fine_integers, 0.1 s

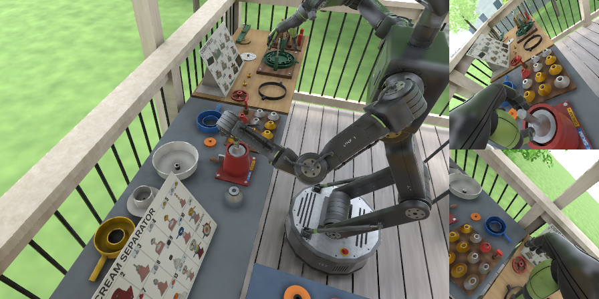R 478 -177 391, -1 0 -100, 96 26 -1, 96, tips 15 -12 123, 21 106 124, 4 106 125, -13 107 122, -28 104 102. L 525 250 184, -1 -7 -100, -29 96 -6, 30, tips 14 -26 124, 23 -71 126, 6 -70 125, -10 -41 59, -22 -40 53. Base. Camera 248 1006 964, 28 -64 -72, -92 -39 -1
47802,-17680,39102,-19015,-24876,54,9600,1496,-1204,12306,2110,10564,12424,395,10633,12532,-1254,10669,12163,-2815,10436,10222,52495,25021,18443,4528,-30845,1026,2981,1412,-2584,12422,2290,-7149,12579,622,-6982,12502,-993,-4148,5942,-2158,-4033,5343,0,0,0

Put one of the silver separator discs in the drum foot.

47790,-17690,39104,-19017,-24879,56,9600,1492,-1200,12307,2113,10562,12425,393,10631,12533,-1256,10666,12164,-2816,10434,10224,52498,24989,18454,4523,-30847,1031,2926,1432,-2433,12418,2379,-6845,12482,622,-6887,12503,-995,-3960,6363,-2086,-3889,5809,0,-1,-1
